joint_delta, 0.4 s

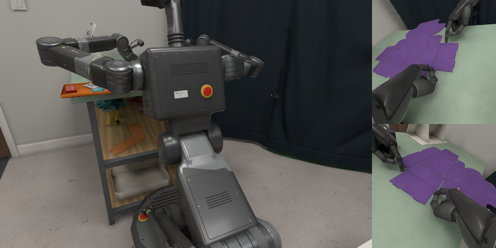R joints 90 62 -52 120 85 -75 40, 502 -187 828, -15 25 -96, 93 36 -5, 0, tips 33 78 95, 28 110 121, 6 40 64, -10 38 59, -22 38 55. L joints 123 44 -92 115 94 -58 39, 497 54 831, -20 -15 -97, -78 62 7, 0, tips 33 -78 94, 29 -105 123, 5 -40 64, -10 -38 59, -22 -38 55. Torso joints 92. Base. Camera -698 326 1148, 81 -37 -44, -41 -91 2

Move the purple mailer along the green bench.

R477589527541586507425500t500500500i504493502m500500500r500500500l500500500 L518459499557516502514500t500500500i505493497m500500500r500500500l500500500 T498 B500500500
